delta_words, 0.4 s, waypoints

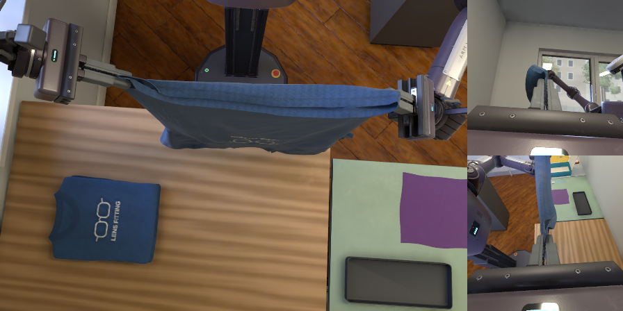R -178 554 206, 80 60 -4, -6 0 -100, 3. L 267 573 183, -80 -60 4, 5 0 100, 3. Base. Camera 2074, 1 99 14, 100 -1 0

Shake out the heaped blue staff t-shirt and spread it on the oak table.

R right 0 close 3 L right 0 open 1 B500500500
